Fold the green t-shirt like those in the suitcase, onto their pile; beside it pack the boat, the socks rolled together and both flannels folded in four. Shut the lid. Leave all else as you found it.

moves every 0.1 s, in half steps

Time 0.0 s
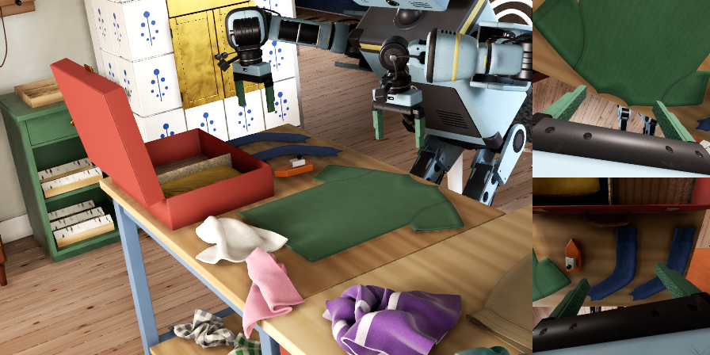C523 R470661765500600500432500573110e473617842 L556666686499600500432499573110e632623675

hold
R498484496498500502500 L502482492498500502500
R494460492496500506500 L508456480496500504500
R492442488494500508500 L512438474494500508500
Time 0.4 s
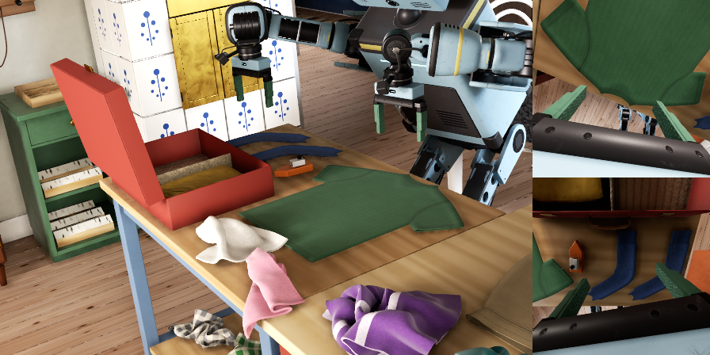C523 R469655764497600498432500573110e474615841 L557660683497600498432499573110e633621675

R492438486492500508500 L512434472492500508500
R492440486492500506500 L510434472492500506500
R490442486492500508500e512470492 L510434472492500506500e514472508
R490442488494500508500 L510434472492500508500
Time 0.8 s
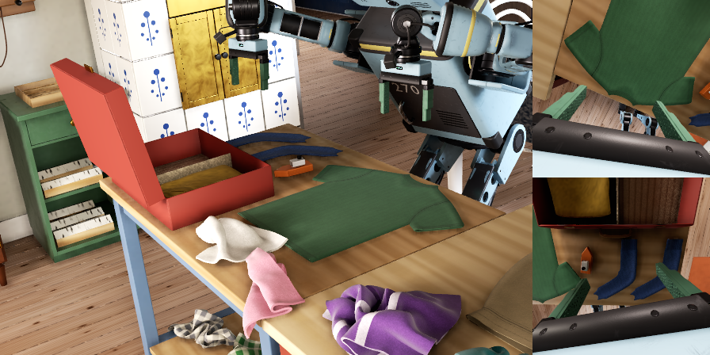C523 R468644761493599493432501573110e476610840 L559648678492599493432500573110e637616676

R492440488494500508500 L512434470492500508500
R492440488494500508500 L510436470494500506500
R490440486492500508500 L510434472494500506500
R490440486492500508500 L510434472492500508500
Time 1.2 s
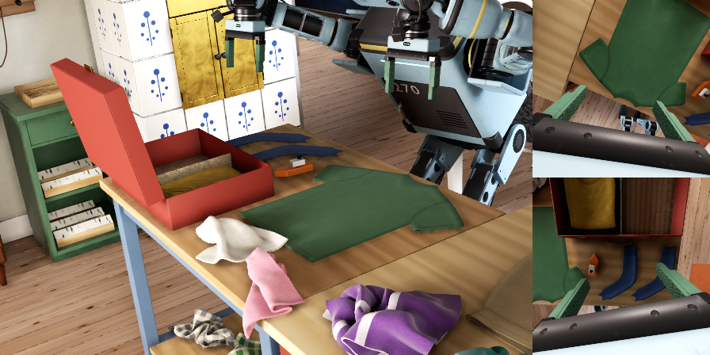C523 R465629758486598487432500573110e479604837 L561631671486598488432499573110e639612677

R492440488494500508500e518470488 L510434472492500508500e506472510
R492440488492500508500e518468488 L510436472492500506500
R492440486492500508500e518472486 L512434472492500506500
R490440486492500508500e520474484 L510434472492500508500
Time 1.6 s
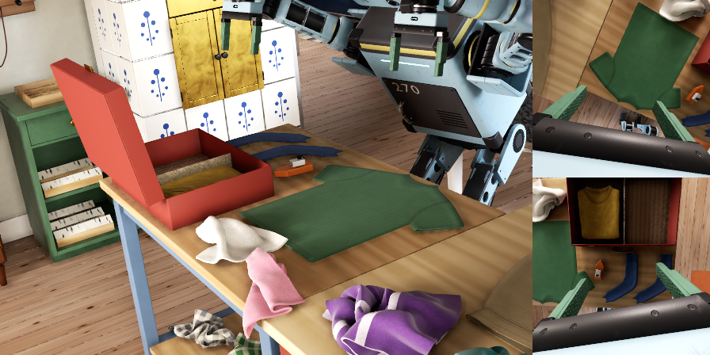C523 R463616755481596482432500573110e482598835 L564617665480596482432500574110e640606680

R492440486494500508500 L510434472492500508500
R494456492496500506500 L508452480
R498480496 L504476490498500502500
hold
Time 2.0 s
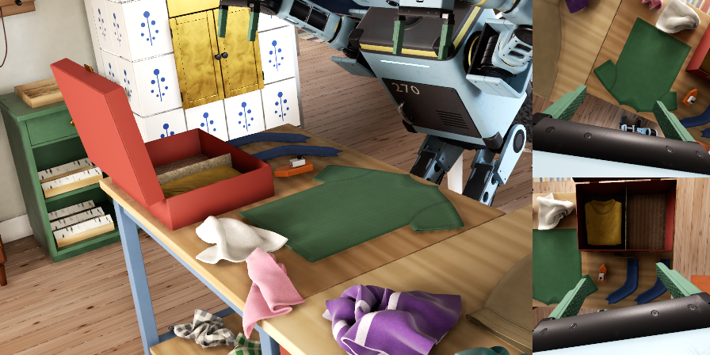C523 R463609754478595479432500573110e486594832 L565609661478595480432500574110e639603682

hold
L504502496500498500500
R500500500 L522498478500486500500
L540492458500476500500
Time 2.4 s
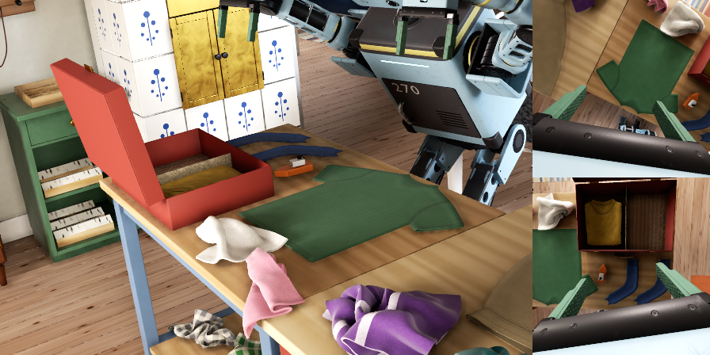C523 R462609754477595479432500573110e486594832 L568608658479595478427500569110e640603681

L550490448502472500500
L552490446502470498500e518494504
L552490446502470498500
L552490448502470498500
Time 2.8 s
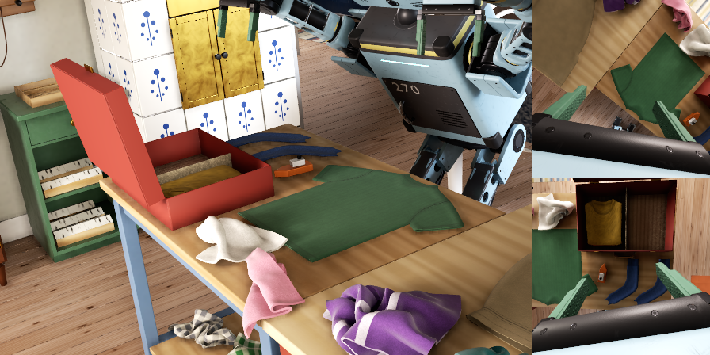C523 R462609754477595479432500573110e486594832 L579606646485596476414499551110e643602682

L552492448500470498500
L550492448500470500500
L552490448502470500500
L552490448502470498500
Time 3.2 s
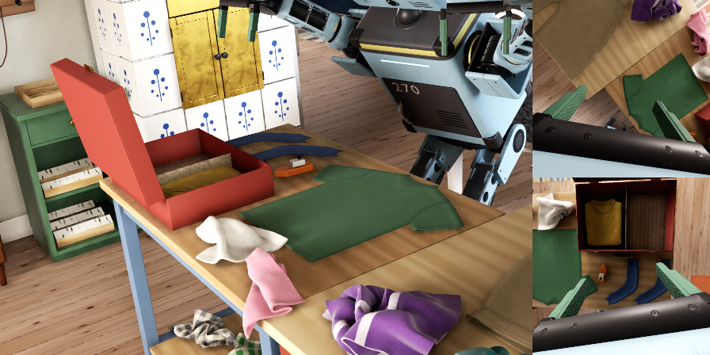C523 R462609754477595479432500573110e486594832 L590604634491596475405499531110e645601683

L552490448500470498500
L550490446500470498500
L550490446500470498500
L546490452500474498500
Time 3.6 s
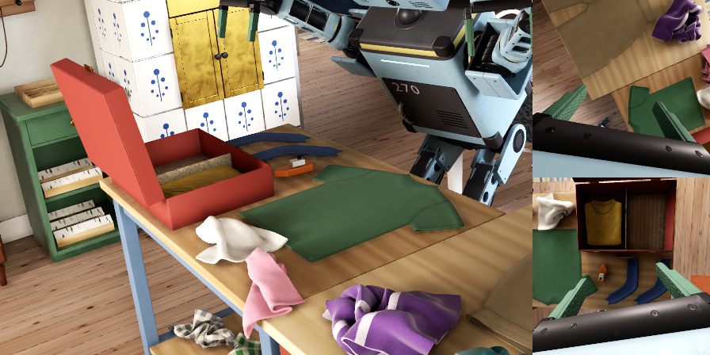C523 R462609754477595479432500573110e486594832 L600602624497597474401500511110e641597684

L530494472500484500500
L510498490500494500500
hold
hold
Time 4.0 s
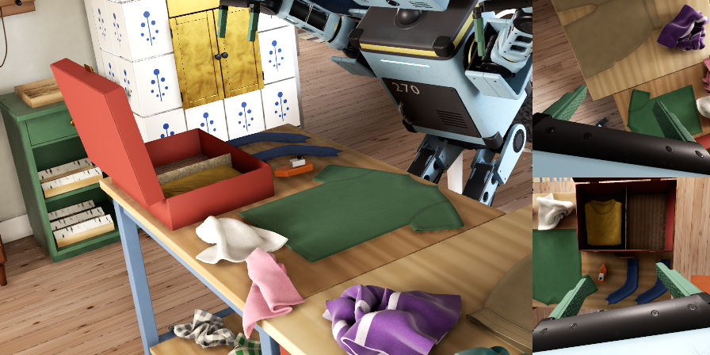C523 R462609754477595479432500573110e486594832 L604601620499597474400500504110e638596685

hold
hold
B503500503
B512501511
B525502523
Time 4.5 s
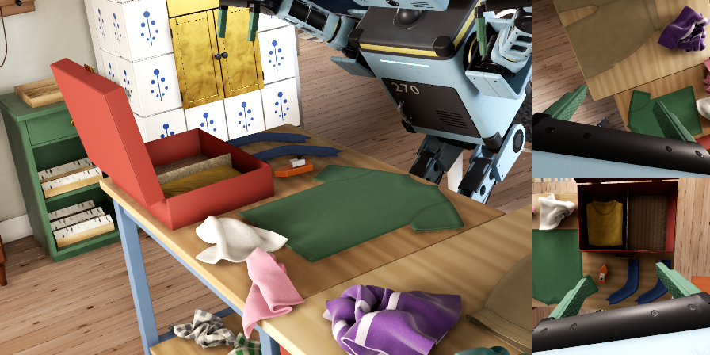C523 R463609752477595479431500573110e484594829 L605601620499597474400500503110e639596684

R496504494500500500500 B539504534
B550506543
B557507550
B561507555
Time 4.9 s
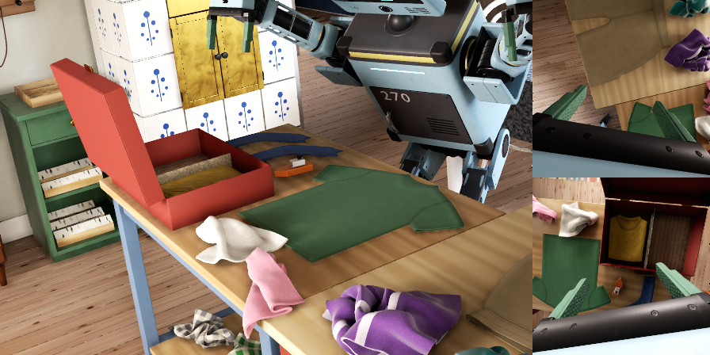C523 R458609717480595476423500563110e471594798 L616601604502597474400500490110e642596673

B562508556
B560508554
B554507550
B546505543
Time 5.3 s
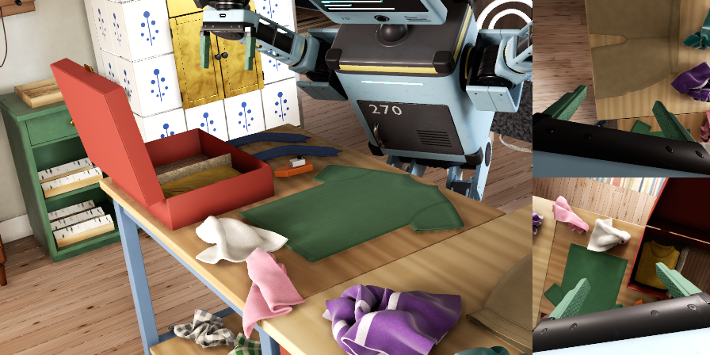C523 R460609672485595474413500550110e460594754 L635602587507597475403500474110e649596659

B537504533
B525502522
B511501511
hold
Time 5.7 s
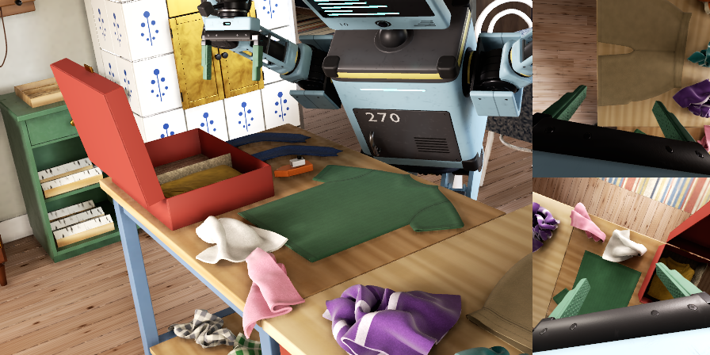C523 R463609652487595473410500543110e457594734 L644602580508597476406500467110e652596654

hold
hold
hold
hold
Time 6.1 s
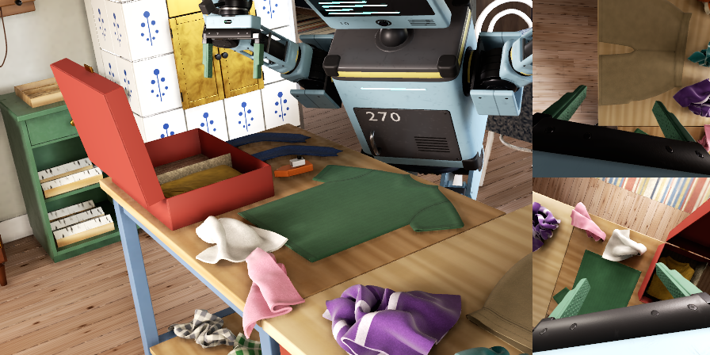C523 R464609654486595472410500544110e457594735 L644601581508597476405500467110e652596654

hold
hold
hold
hold
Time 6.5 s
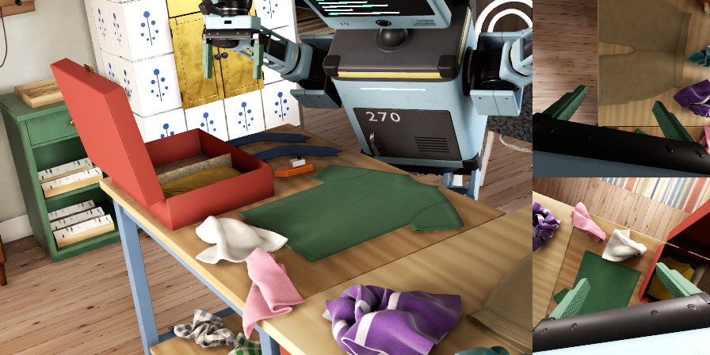C523 R464609654486595472410500543110e457594735 L644601581508597476405500467110e652596654

R508520490500506500495 L480522514502514500495
R518540480498512502491 L460546530506526498491
R524550474498514502500 L452558538508532498500
R524548472498514502495 L448558540506532498495e548532506
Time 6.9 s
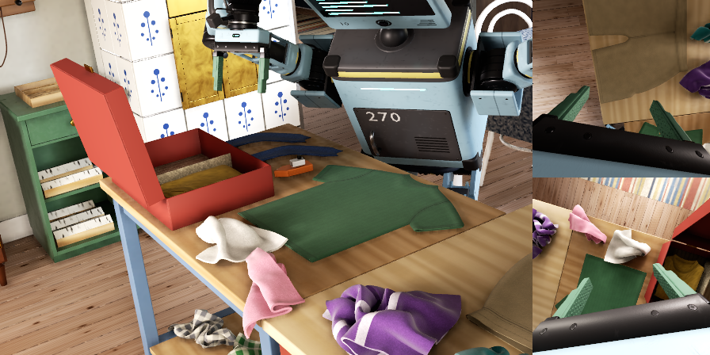C523 R468617650483595472414500551096e457597733 L636611587506597478401503486096e661601655

R522550474498514502500 L448558540506534498500e540530506
R522550474496514502496 L450558540508534500496
R522550474498514502500 L450558540508534500500
R522550474498514502495 L448558538508534500495
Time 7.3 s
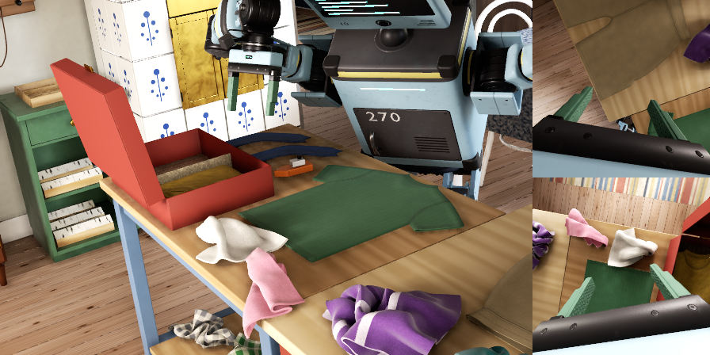C523 R472628644479594473420499560087e458600728 L625623596502598481401505511087e669608655

R522550474498514502500e512510480 L448556538508534498500
R522550476498514502496 L448556540508534498496
R524548476496514502500 L448556540508532498500
R522550474496514502495 L450558538508532500495e504514496
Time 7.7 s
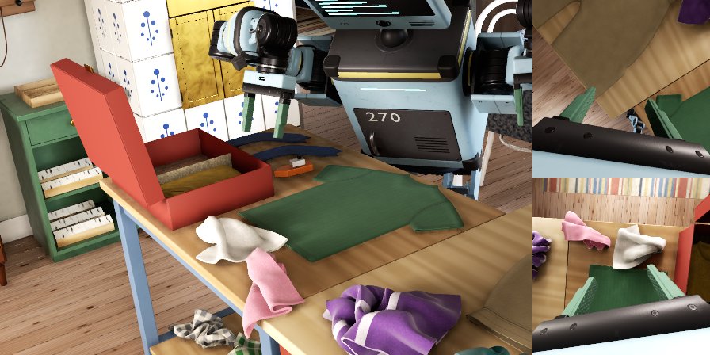C523 R477638639475593474426499567083e460603723 L615634603501599485405505532083e670613654

R522550474498514502500 L450558538508534500500
R522550476498516502496 L450556540508534498496
R524550474498514502500 L450556540508532498500
R524550474498514502495 L450556538506532498495
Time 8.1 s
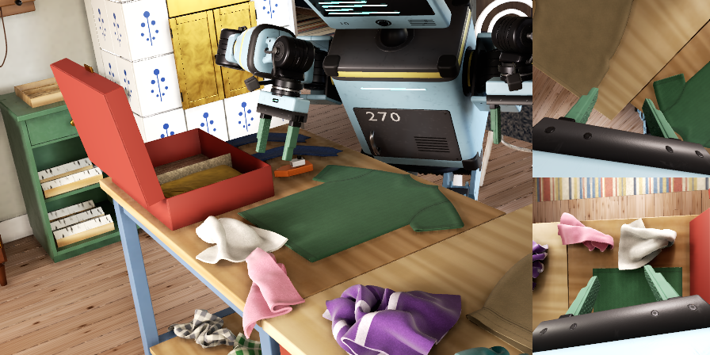C523 R482650633470592476435499576069e465607717 L603648613499600491418504557069e669616652

R522548474498514502500 L450556538506534498500
R522548476498514502496e528516472 L450556538508534498496e484506488
R522550476496514502500e530516470 L452556538508532500500
R522550476496514502495 L452554538506532500495
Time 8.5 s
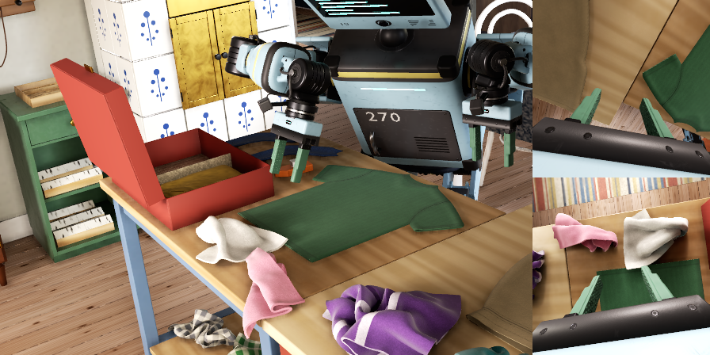C523 R487659628467592477442499582065e471611710 L594659620499600496433503574065e666618649

R520548476498514502500 L456554536506532498500
R518546478498514502497 L458552532506532498497
R516546480498508502500 L464550526506520498500
R514546480498502502497 L470548522502508500497
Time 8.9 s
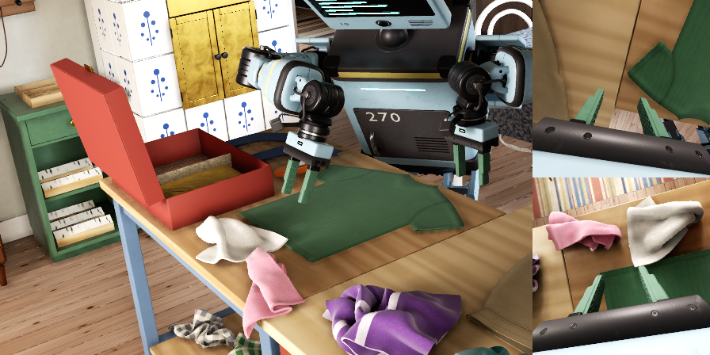C523 R491671623463591479450500587054e476617704 L584672628501600500450500587054e660622645

R510546482 L476548518
R508546484500500500497 L478546516500500500497
R508544486e516520488 L480544514e486506492
R508542486500500500497 L480544512500500500497
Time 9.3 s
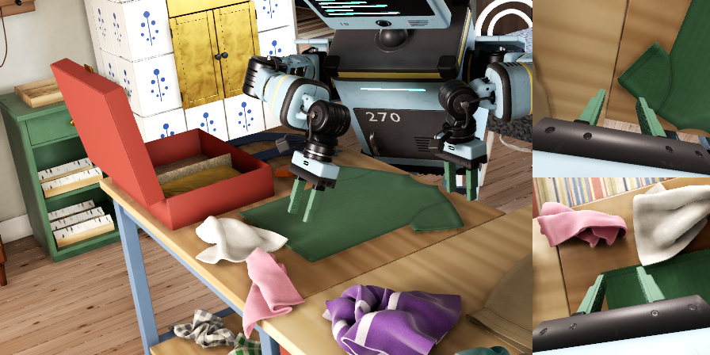C523 R493681619463591479450500587048e480622701 L579682631501600500450500587048e656625643

R508542484 L480544512
R508546484500500500497 L482544512500500502497
R506544484 L482544512
R508542486 L482542512
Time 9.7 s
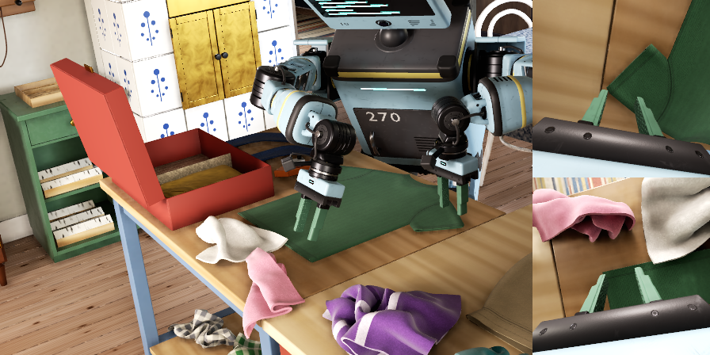C523 R494690616463591480450499587045e484628698 L575691634500600500450500587045e652628641

R504526492 L488528508
R502510498
hold
hold
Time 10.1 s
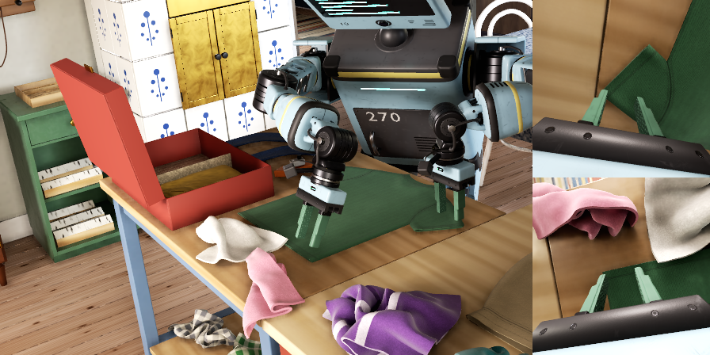C523 R495693616463591479450500587045e485631697 L574694635500600500450500587045e651630641

R500508498 L500508500
R500516498 L500516500
R502520498 L500520500
R502518498 L500518500
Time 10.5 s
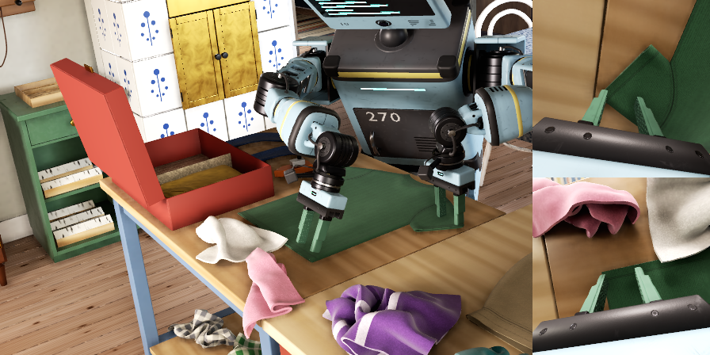C523 R495696615463591479450500587045e485633697 L574697635500600500450500587045e651631640

R500514500 L500516500
R498510500 L500510500
R500508500 L500508500
R500508500 L500512500
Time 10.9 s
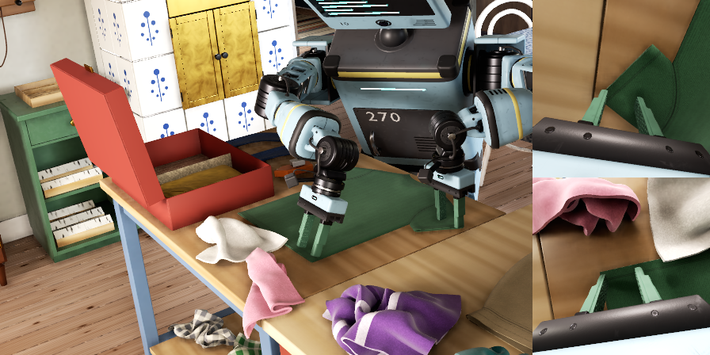C523 R495698615463591479450500587045e486634697 L574698635500600500450500587045e651632640

hold
hold
R500502498
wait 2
L500510500
R500502498 L500508500
hold
R500504498 L500506500
R500504500500500500495 L500506500500500498495
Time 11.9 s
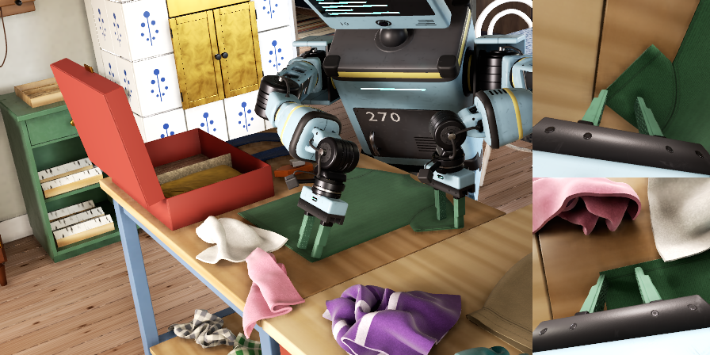C523 R495699615463591479450500587045e486635697 L574698635500600500450500587045e651632640

hold
hold
hold
R498502498500500500495 L502506500502500500495
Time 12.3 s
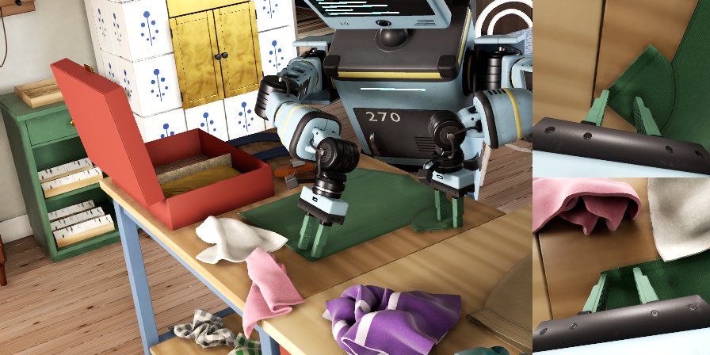C523 R495699615463591479450500587040e486635697 L574698635500600500450500587040e650632640

hold
hold
R500504500500500500496 L500506500500500500495
Re502494500
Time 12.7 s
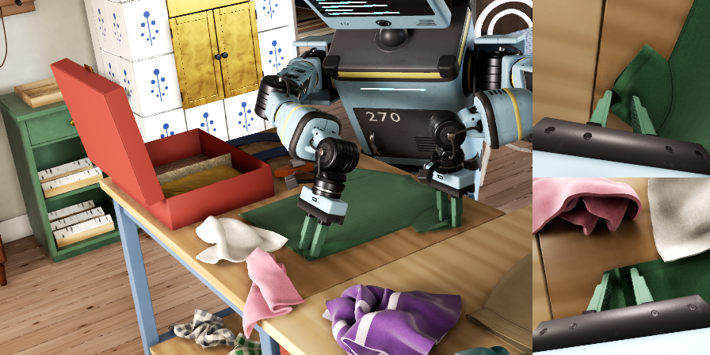C523 R495699615463591479450500587031e486635697 L574698635500600500450500587031e650632640

hold
hold
hold
R500502500500500500495 L502506500500500500495
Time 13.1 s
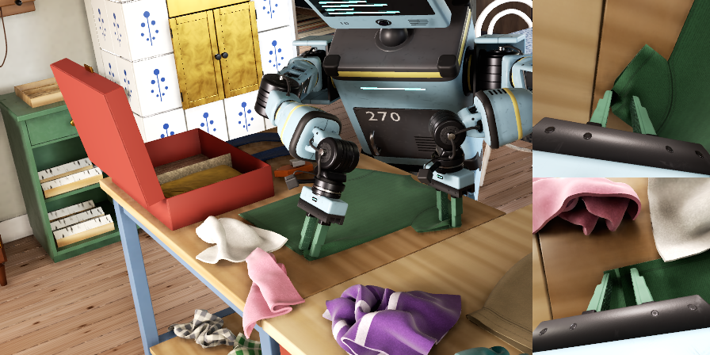C523 R495699615463591479450500587031e486634697 L574698635500600500450500587031e650632640

hold
hold
hold
R500504500500500500495 L500506500502500498495
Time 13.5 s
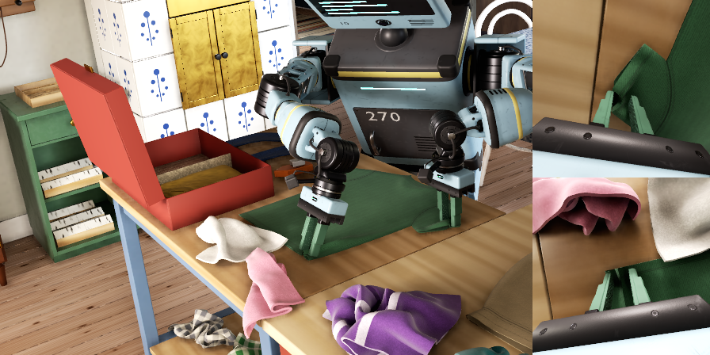C523 R495699615463590479450500587022e486634697 L574698635500600500450500587022e651632640

hold
hold
L502506500500500500500
R500502498502500500496 L502506500500500500496
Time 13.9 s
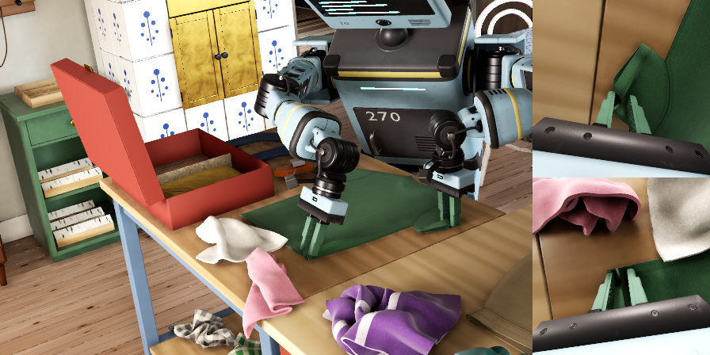C523 R495699615463590479450500587018e486634697 L574698635500600500450500587018e650632640

hold
hold
hold
R500504500500500498495 L500506500500500500494
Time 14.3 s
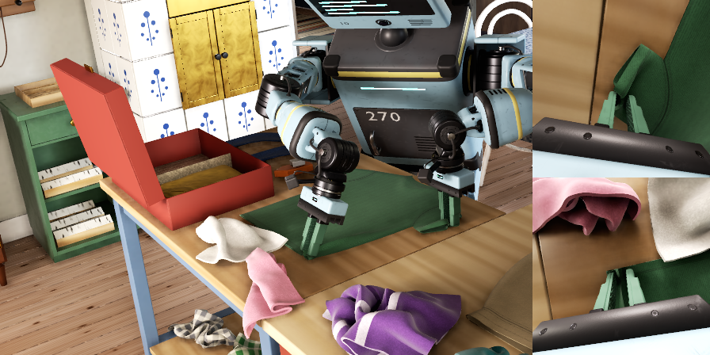C523 R495699615463591479450500587014e486634697 L574698635500600500450500587013e651632640

hold
R500502500500500500500
hold
R500504500500500500496 L502506500502500498497
L500506500502500500505
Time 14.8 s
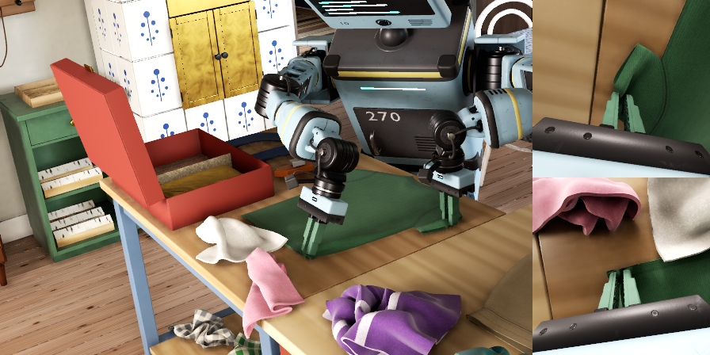C523 R495699615463591479450500587010e486634697 L574698635500600500450500587010e650632640

L500506500500500500508
hold
hold
R500502498500500500497 L502506500500500500497
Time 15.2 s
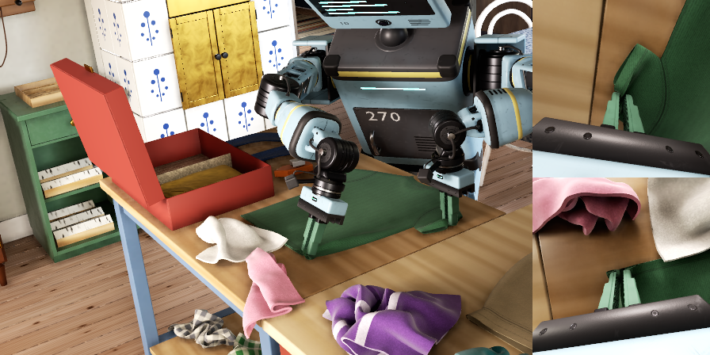C523 R495699615463591479450500587010e486634697 L574698635500600500450500587008e651632640

hold
hold
L500506500502500498503
L500506500502500498495
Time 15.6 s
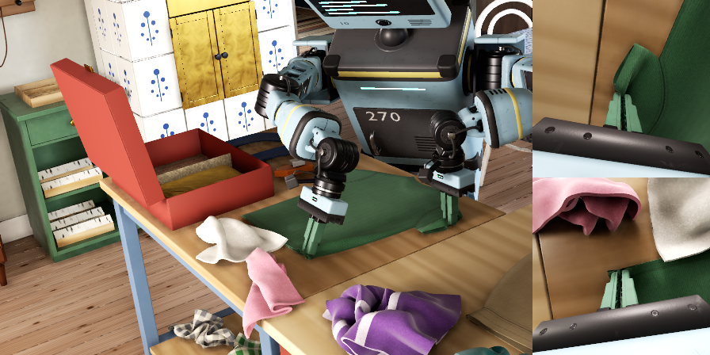C523 R495699615463591479450500587005e486634697 L574698635500600500450500587005e651632640

hold
hold
hold
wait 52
Le502522498
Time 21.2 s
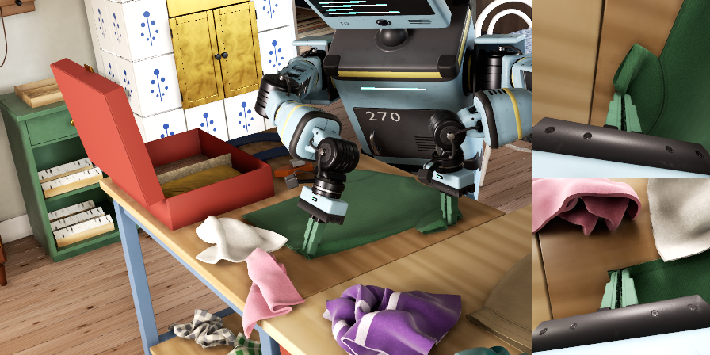C523 R495699615463591479450500587005e486634697 L574698635500600500450500587003e650632640

L502506498e502534498
R500502498 L504504496e504524500
R502500494 L504502492
R504500492 L506500490
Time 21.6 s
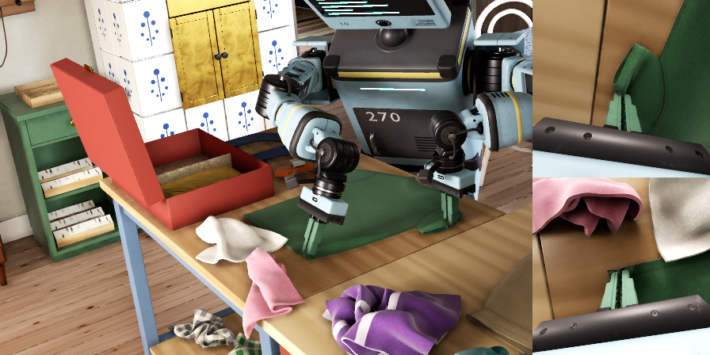C523 R495699615463591479450500587005e486634696 L574698634500600500451500587003e651636640

R506498492 L506500488
R506498492 L506500490
R504498492 L504498492
R504496494 L504498494
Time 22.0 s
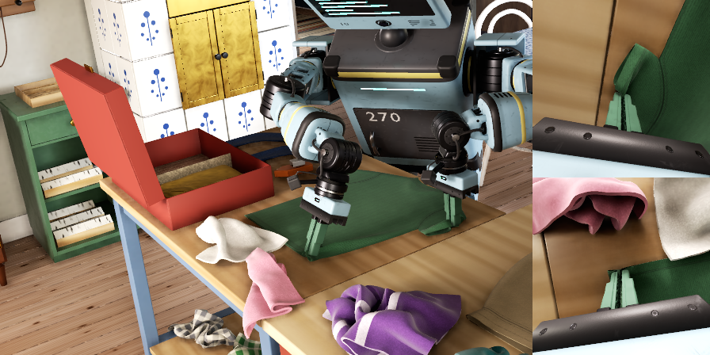C523 R496698613463591479450500587005e489635696 L575698632500600500450500587003e652636640

R504494494 L504496494
R504496494 L502496496
R502496496 L502494498
R500494498 L500494500
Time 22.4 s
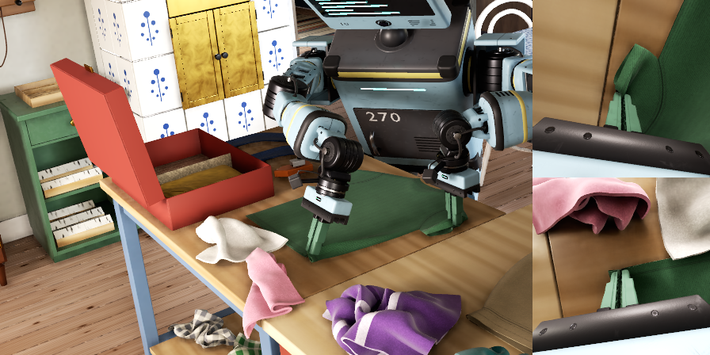C523 R497697612463591479450500587005e491635695 L576697631500600500450500587003e652636641

R500492498 L500492500
R500492500 L496486504498500500500
R498492504498500498500 L494478510496500498500
R496490506494500498500 L490470518496500498500
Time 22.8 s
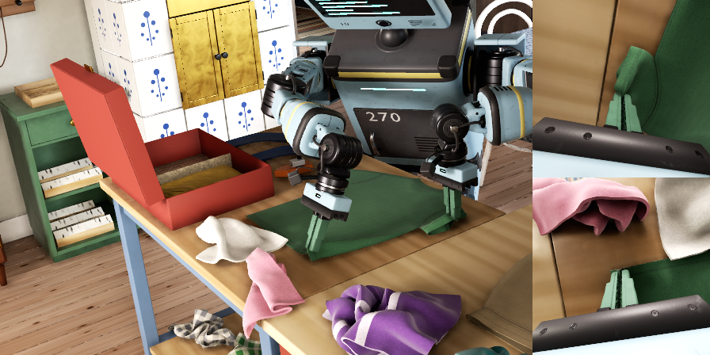C523 R497695612464591478450501587005e490634695 L575693633501600498450502587003e652635640

R494488508494500496500 L486464522496500496500
R494488508494500496500 L484462524494500496500
R494488508492500496500 L482460528492500496500
R494488510492500496500 L482462532492500494500
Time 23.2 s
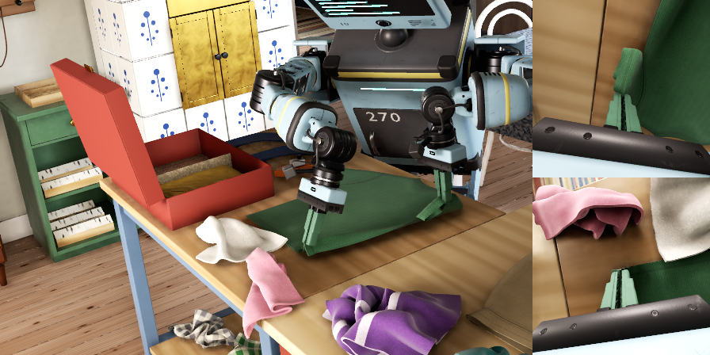C523 R496693614466590473450507586005e483631698 L571685639504600493450507587003e648630640

R494488510490500494500 L482466534490500494500e464454500
R494490510488500492500 L478466536488500494500
R492488512486500492500e460480522 L476464540486500492500
R492486512486500492500 L474468544486500490500
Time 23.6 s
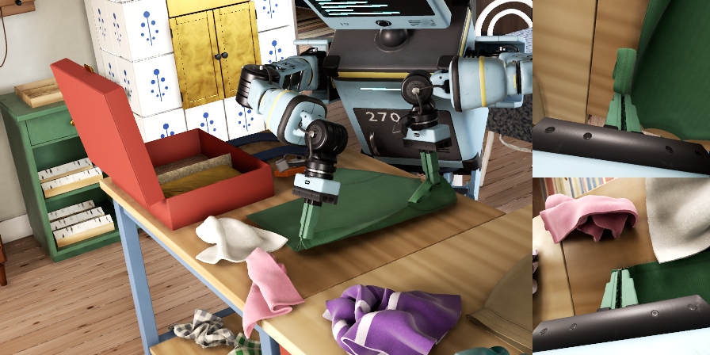C523 R494690616471589464451518585005e475628702 L567677647509598484451518585003e639621640

R494488512484500490500 L472472546484500490500
R494494512484500488500 L472480544484500490500
R492496512484500490500 L472488544484500490500
R492498512484500490500 L474500542484500490500
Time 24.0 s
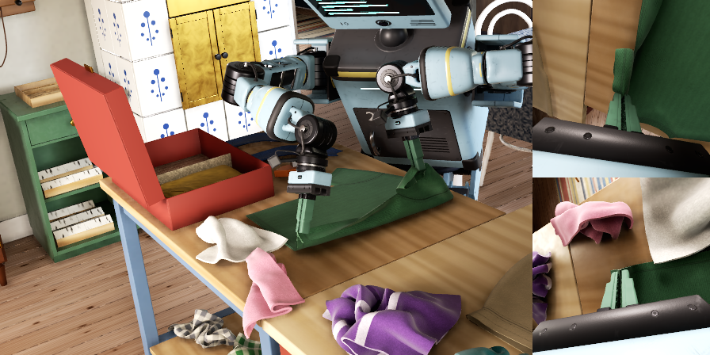C523 R493688619478586454453532582005e466626708 L561674657516595472453532582003e625615641

R492502512484500490500 L476510542484500490500
R492504510484500492500 L476516540484500492500
R492506510484500492500 L476522540484500492500
R494506510484500490500 L478526538484500492500e420482527
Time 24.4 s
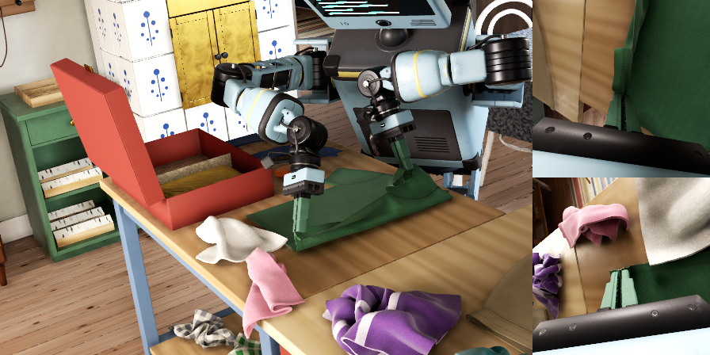C523 R491689622483581444456545578005e458628714 L556678666522589461455545577003e608613644

R494506510486500490500 L478526534486500492500e426472533
R496506508486500492500 L480524530488500492500e432480533
R498506504488500494500 L484524528488500492500
R498508504490498494500 L486524524490500494500
